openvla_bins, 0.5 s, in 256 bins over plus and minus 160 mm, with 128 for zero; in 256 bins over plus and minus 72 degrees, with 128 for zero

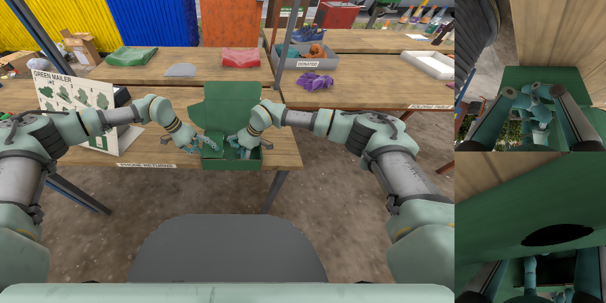R 53 2 727, -30 52 80, -75 39 -53, 10, tips 0 0 146, 16 10 108, -17 9 108. L -111 1 679, 47 57 67, -44 -51 74, 54, tips 0 -7 134, -17 10 96, -61 -47 147. Base. Head 0 50. Camera 1376, 0 -64 -77

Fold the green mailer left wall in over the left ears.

128 128 128 128 128 128 42 128 128 128 128 128 128 128 128 128 127 125 124 122 87 138 92 128 129 125 128 128 128 128 128 128 128 128 128 128 128
